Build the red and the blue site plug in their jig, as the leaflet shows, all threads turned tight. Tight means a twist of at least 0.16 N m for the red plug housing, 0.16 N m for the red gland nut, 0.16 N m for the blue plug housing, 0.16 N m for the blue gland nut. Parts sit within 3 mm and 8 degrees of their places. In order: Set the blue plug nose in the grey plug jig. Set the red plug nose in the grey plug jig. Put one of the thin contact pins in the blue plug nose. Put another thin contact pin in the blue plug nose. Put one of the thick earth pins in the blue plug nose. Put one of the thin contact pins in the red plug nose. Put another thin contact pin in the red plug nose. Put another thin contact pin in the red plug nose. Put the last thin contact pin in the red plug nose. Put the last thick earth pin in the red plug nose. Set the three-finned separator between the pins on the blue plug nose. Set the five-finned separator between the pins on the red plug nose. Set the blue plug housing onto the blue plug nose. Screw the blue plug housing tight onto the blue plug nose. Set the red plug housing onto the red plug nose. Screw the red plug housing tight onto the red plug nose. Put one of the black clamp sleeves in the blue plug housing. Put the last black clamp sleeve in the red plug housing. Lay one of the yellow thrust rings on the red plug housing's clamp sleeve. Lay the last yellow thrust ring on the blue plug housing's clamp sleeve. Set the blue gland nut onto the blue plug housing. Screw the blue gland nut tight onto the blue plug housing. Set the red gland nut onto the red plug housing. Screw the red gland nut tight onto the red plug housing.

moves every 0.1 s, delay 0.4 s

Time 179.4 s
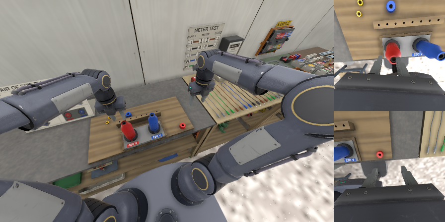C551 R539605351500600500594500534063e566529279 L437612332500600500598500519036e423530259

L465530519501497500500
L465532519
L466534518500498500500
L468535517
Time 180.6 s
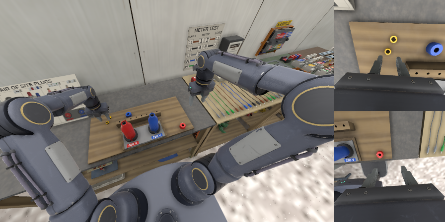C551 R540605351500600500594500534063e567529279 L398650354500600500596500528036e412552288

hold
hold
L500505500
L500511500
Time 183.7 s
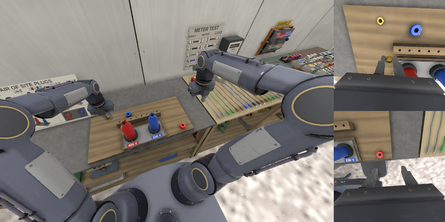C551 R539605351500600500594500534063e566529279 L418628342500600500596500529020e420536271

L535473480
L530480482
L524488486
L517498490
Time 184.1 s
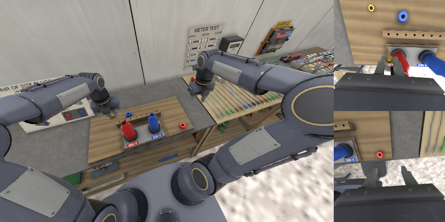C551 R539605351500600500594500534063e566529279 L433615334500600500596500529020e424531261

L510503493
L505504496
hold
hold
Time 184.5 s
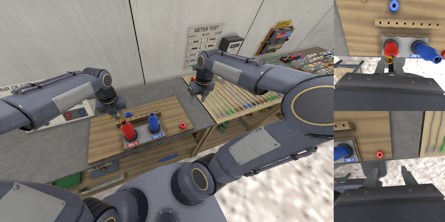C551 R539605351500600500594500534063e566529279 L443610329500600500596500529020e426529256

hold
L499504499
L499508499
L499510499
L500509499
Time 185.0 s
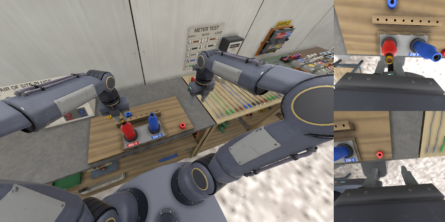C551 R539605351500600500594500534063e566529279 L444611328500600500596500529020e426529255

L500507498
L500505498
L500503499
L500503499
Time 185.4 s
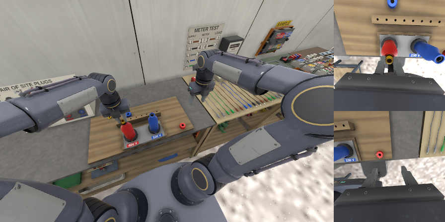C551 R539605351500600500594500534063e566529279 L444615328500600500596500529020e426529257

hold
hold
hold
L500499499501500500510
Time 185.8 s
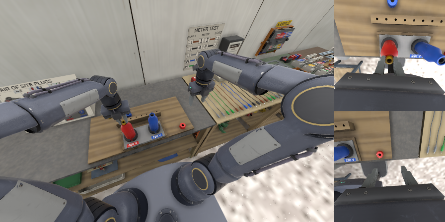C551 R539605351500600500594500534063e566529279 L444617328500600500596500529020e426529257

L500499499501500500508
hold
hold
hold
hold
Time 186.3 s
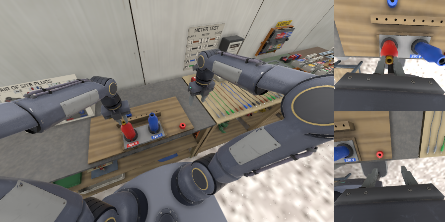C551 R539605351500600500594500534063e566529279 L444617328500600501596500529020e426529257

hold
hold
L499492499
L497485501500500500507
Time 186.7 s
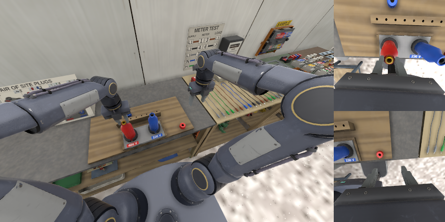C551 R539605351500600500594500534063e566529279 L444617328500600501596500529028e426529257

L492486505
L484492511
L474502520
L466509526
L462516529500499500500
L462520529
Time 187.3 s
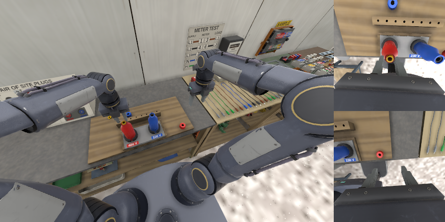C551 R539605351500600500594500534063e566529279 L442613329500600501596500528028e425529257

L462524529500499500500
L463525528
L463527528
L465529527501499500500
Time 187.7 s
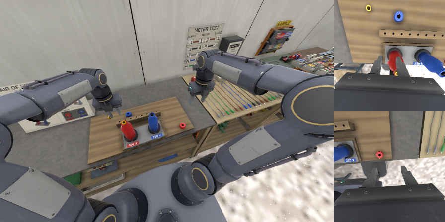C551 R539605351500600500594500534063e566529279 L429617341500600500596500529035e423534268

L466532526
L469534524
L472537522501499501500
L475538519
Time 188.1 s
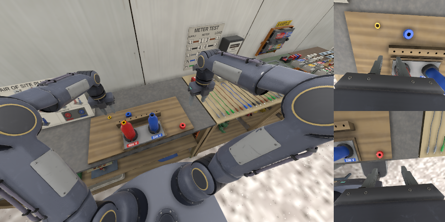C551 R539605351500600500594500534063e566529279 L413628353500600500595500530035e419543281

L483534512
L491526506500499500500
L497514502
hold
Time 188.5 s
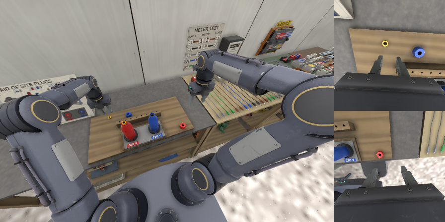C551 R540605351500600500594500534063e566529279 L401643363500600500595500531035e414555293

hold
hold
hold
hold
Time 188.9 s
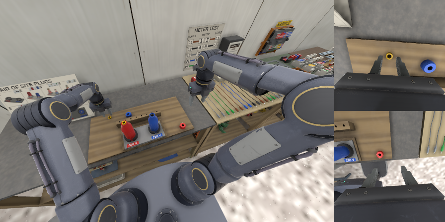C551 R540605351500600500594500534063e566529279 L397652366500600500595500532035e413560296

L501499499
hold
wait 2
L500505498
L500512498
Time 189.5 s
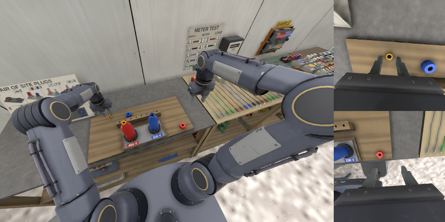C551 R540605351500600500594500534063e566529279 L398652366500600500595500532035e413560296

L500515498
L501513499
L501509498
L500505499
hold
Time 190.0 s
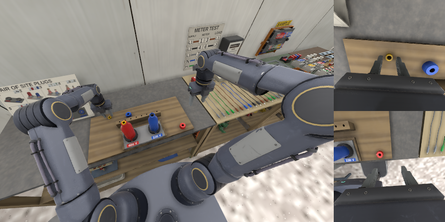C551 R540605351500600500594500534063e566529279 L398656365500600500595500532035e413561297

hold
L500499499500500500464
hold
hold
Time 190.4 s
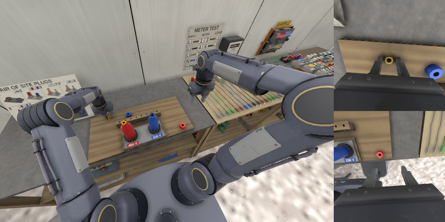C551 R540605351500600500594500534063e566529279 L398659365500600500595500532035e413562298

hold
hold
hold
hold
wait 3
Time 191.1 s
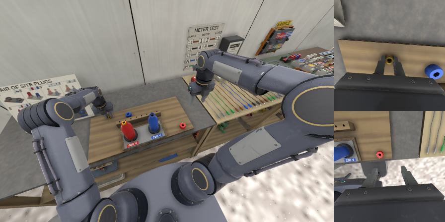C551 R540605351500600500594500534063e566529279 L398659365500600500595500532020e413562298

L503490498
L507480496
L517471494
L528468491
L536468488
L539469487
L542469486
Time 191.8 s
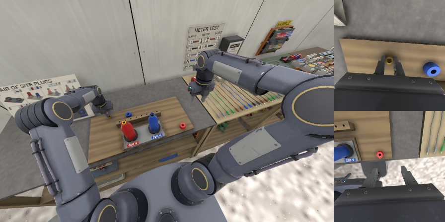C551 R540605351500600500594500534063e567529279 L400654364500600500595500532020e415558295

L542471486
L544471486
L544472486
L543474486
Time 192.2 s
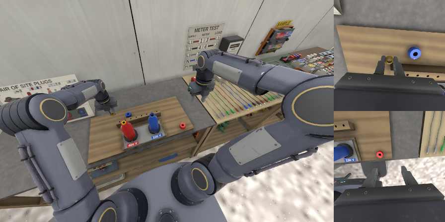C551 R540605351500600500594500534063e566529279 L414641360500600500595500532020e422547288

L544475485
L545475485
L546475485
L545476486
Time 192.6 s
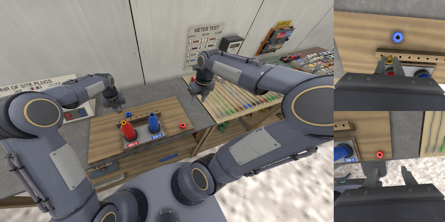C551 R539605351500600500594500534063e566529279 L433629355500600500595500532020e429540281

L546477485
L547479484
L546481484
L542485486
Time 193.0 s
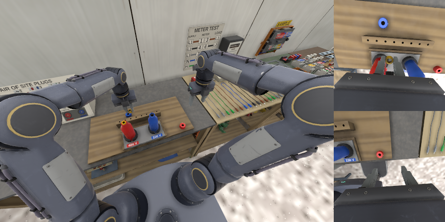C551 R539605351500600500594500534063e566529279 L451619349500600500595500532020e435535276

L536491489
L525499492
L515504494
L505504496
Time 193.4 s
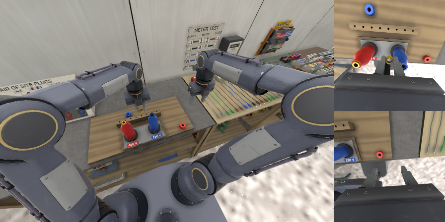C551 R539605351500600500594500534063e566529279 L470611343500600500595500532020e442533272

hold
L499500499
hold
hold
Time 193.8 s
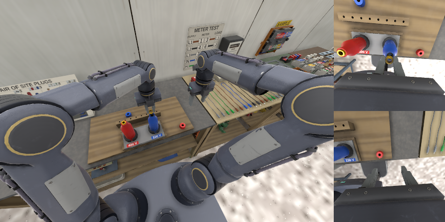C551 R539605351500600500594500534063e566529279 L480611340500600500595500532020e445533272

hold
hold
L498499499
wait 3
L500504498
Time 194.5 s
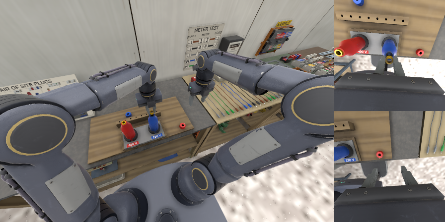C551 R539605351500600500594500534063e566529279 L480611340500600500595500532020e445533273

L500508499
L499510499
L499509499
L499507498
L500505499
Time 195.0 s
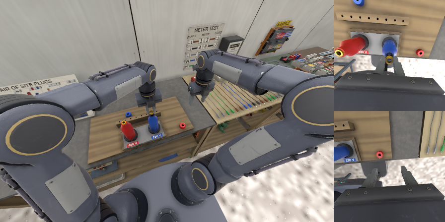C551 R539605351500600500594500534063e566529279 L480612340500600500595500532020e445533273

L500504499
L500503499
hold
hold
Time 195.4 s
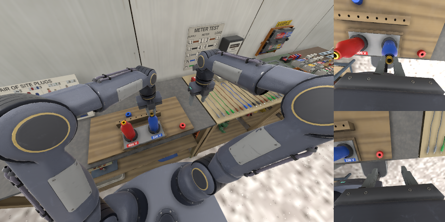C551 R539605351500600500594500534063e566529279 L479616340500600500595500532020e445534274

hold
L499500498501500500510
L499500498501500500509
hold
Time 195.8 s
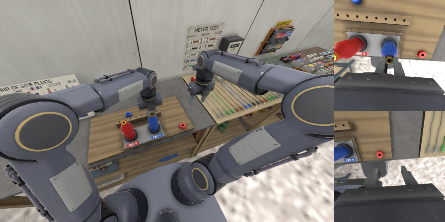C551 R539605351500600500594500534063e566529279 L480617340500600500595500532020e445534274

hold
hold
hold
hold
hold
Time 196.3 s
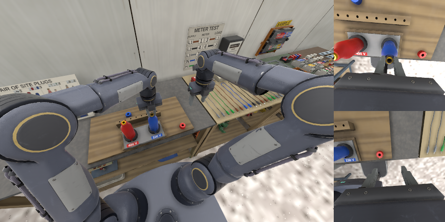C551 R539605351500600500594500534063e566529279 L479617340500600501595500532030e445534274

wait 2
L499491499
L497485500500498500526
L492485503500496500500
L484491508500493500500
L473499514500489500500
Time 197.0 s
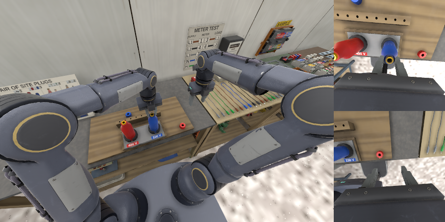C551 R539605351500600500594500534063e566529279 L479616340500600501595500532029e445533273

L465506519500485500500
L459513522500483500500
L458518523500482500500
L458522522500482500500e496511518
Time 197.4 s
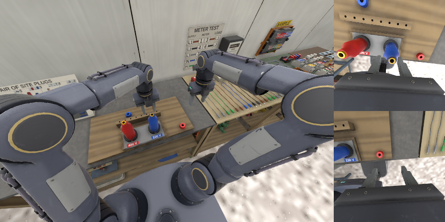C551 R539605351500600500594500534063e566529279 L474612344500600500591500541055e443534274

L459523522500482500500
L461525521501482500500
L462528521501482500500
L465530519501482500500
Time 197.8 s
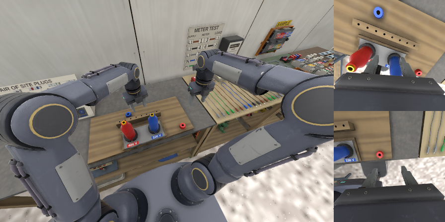C551 R539605351500600500594500534063e566529279 L457619353500600500578500563055e441537280

L466532518500482500500
L470534516500483500500
L473536514500483500500
L483531509501487500500
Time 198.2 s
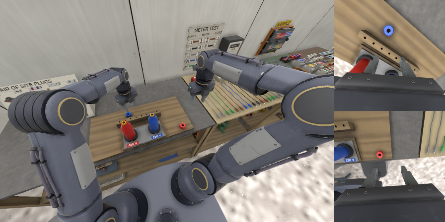C551 R539605351500600500594500534063e566529279 L441631362500600500559500581055e438544289

L490526504501490500500
L497514500501495500500
hold
L500499499
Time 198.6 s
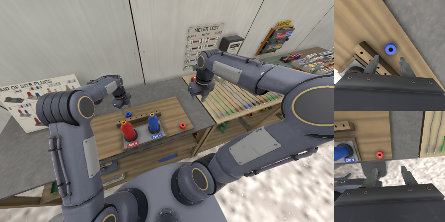C551 R540605351500600500594500534063e566529279 L431645369500600500539500592055e436553298

L500499499500500500500
L500501499
L501509500
L501517502
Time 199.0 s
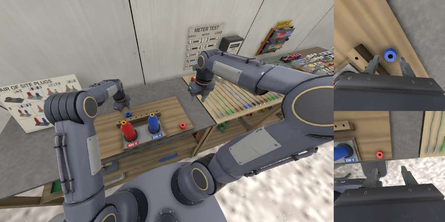C551 R540605351500600500594500534063e566529279 L430649369500600500535500594055e435554299

L501521501
L500519500
L500513499
L500506499
hold
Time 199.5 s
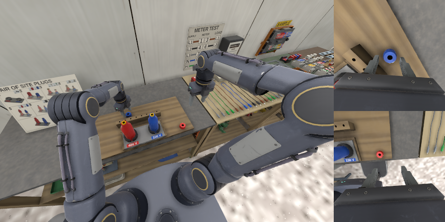C551 R539605351500600500594500534063e566529279 L431654370500600500535500594055e436557301

hold
hold
L499499499500500500460
L499499499500500500460
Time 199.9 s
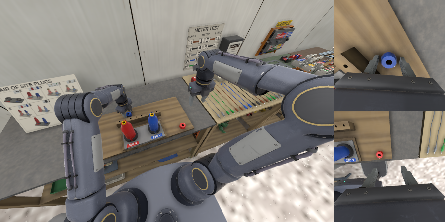C551 R539605351500600500594500534063e566529279 L431659370500600500535500594055e436559303

L500499499500500500460
hold
L500499499500500500460
L500500499500500500490
L499500499500500500490
L500500499500500500490
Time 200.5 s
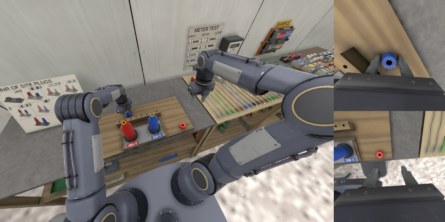C551 R540605351500600500594500534063e566529279 L431659370500600500535500594039e436559303

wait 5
L500487498501496500500
L502474497501493500500
L508460494500488500500
L515455490500484500500
L522453486500481500500
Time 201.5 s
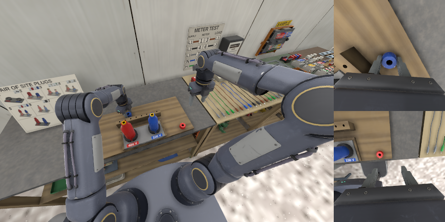C551 R539605351500600500594500534063e566529279 L431658370500600500535500594039e436558302

L527456482500481500500
L530460480499481500500
L532463479499481500500
L535465478500481500500
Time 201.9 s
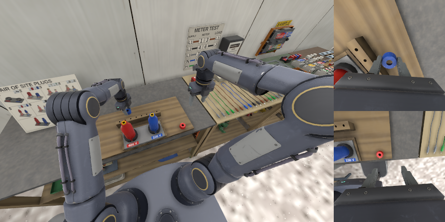C551 R540605351500600500594500534063e566529279 L435643367500600501516499599039e440549294

L536467477500481500500
L538469476500481500500
L538473475500481500500
L541475474500481500500
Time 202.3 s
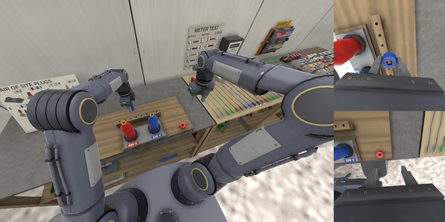C551 R539605351500600500594500534063e566529279 L448626360500600500489500599039e448540284

L540479474500481499500
L537486477500483499500
L529494481499487500500
L520501486499490500500
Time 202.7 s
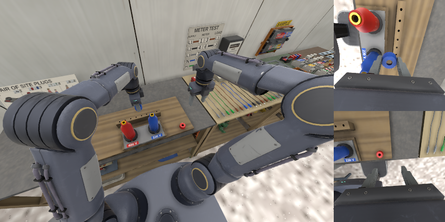C551 R539605351500600500594500534063e566529279 L463615350499600501463499593039e455534273

L512507491500493500500
hold
L501502498
hold
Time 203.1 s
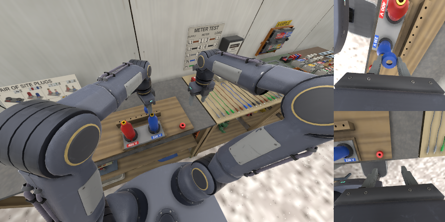C551 R539605351500600500594500534063e566529279 L478610341500600500443500582039e461532267

hold
L499503499
L499506499
L499509499
L499509498
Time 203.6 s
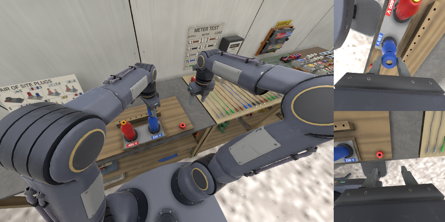C551 R539605351500600500594500534063e566529279 L480612340500600500440500580039e462532266

L499508498
L500506499
L500505499
L500504499
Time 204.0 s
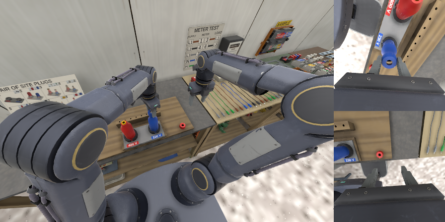C551 R539605351500600500594500534063e566529279 L480615340500600500440500580039e462533267

L499502499
hold
hold
hold
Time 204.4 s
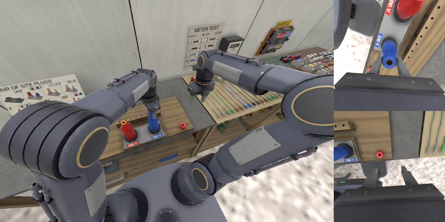C551 R539605351500600500594500534063e566529279 L480618340500600500440500580039e462533268

hold
L500502499501507500500
L500502499501517500500
L500502499500533500500
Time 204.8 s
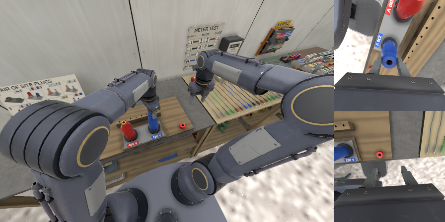C551 R539605351500600500594500534063e566529280 L480618340500600500440500580039e462533268

L500502499500547500500
L500502499500553500500
L499502499501556500500
L499502499501555500500
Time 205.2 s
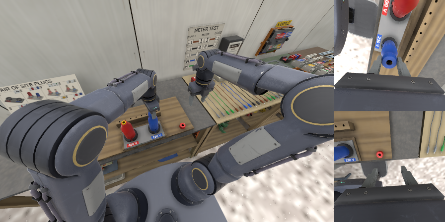C551 R539605351500600500594500534063e566529280 L480618340500600500461500592039e460533269

L500502499500555500500
L500502499500555500500
L500502499501556500500
L500502498501555500500
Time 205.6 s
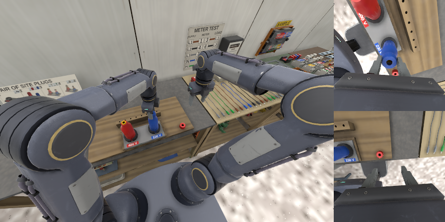C551 R539605351500600500594500534063e566529280 L480618340500600500535500594039e453533271

L500502499501555500500
L500502499500555500500
L500502499500556500500
L500502498500555500500
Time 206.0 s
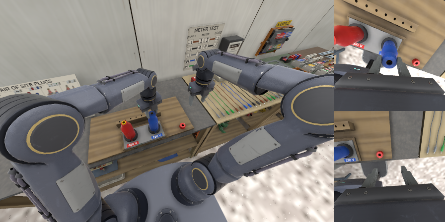C551 R539605351500600500594500534063e566529279 L480618340500600500591500542039e447534274

L500502498500555500500
L500501498500556500500
L500501499500556500500
L499501499500556500500
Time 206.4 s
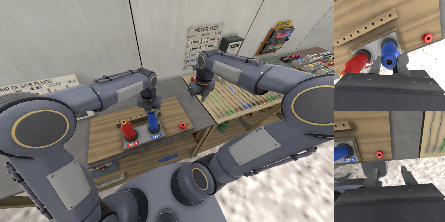C551 R539605351500600500594500534063e566529279 L480618340500600500595500468039e442535276

L499501499500556500500
L499501499501555500500
L499501499501555500500
L499501499500556500500
